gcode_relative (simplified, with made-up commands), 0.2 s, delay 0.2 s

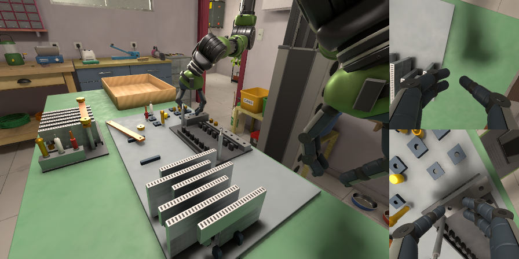R 458 -84 77, 0 1 -100, -87 50 1, 29, tips 0 -24 145, 12 22 147, -12 22 147. L 523 418 179, 0 0 -100, -16 99 0, 16, tips 0 17 145, 12 -16 146, -12 -16 146. Base. Camera 804 479 348, -48 -74 -47, -85 53 2

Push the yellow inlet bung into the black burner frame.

T1 G91 G1 X21.5 Y-31.9 Z-3.9 A0.0 B0.0 C0.0 S28.5
T2 G91 G1 X0.0 Y0.0 Z0.0 A0.0 B0.0 C0.0 S16.2
